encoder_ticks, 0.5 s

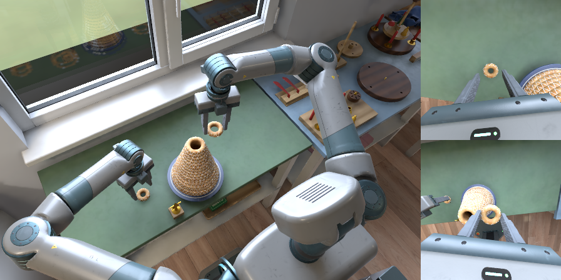R joints 104 27 -80 109 -72 101 -80, 518 -78 289, -1 0 -100, -26 -97 0, 58. L joints 91 44 -100 113 -93 81 -90, 552 211 56, 0 0 -100, 34 -94 0, 66. Torso joints 607. Base. Camera 31 286 1131, 45 -32 -83, -53 -85 4
3233,2351,1140,3286,1225,3200,1140,58,3084,2543,905,3335,986,2966,1021,66,607,0,0,2048

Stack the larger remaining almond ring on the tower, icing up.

3233,2239,1121,3236,1211,3166,1195,56,3083,2543,905,3335,985,2964,1022,66,609,0,0,2048
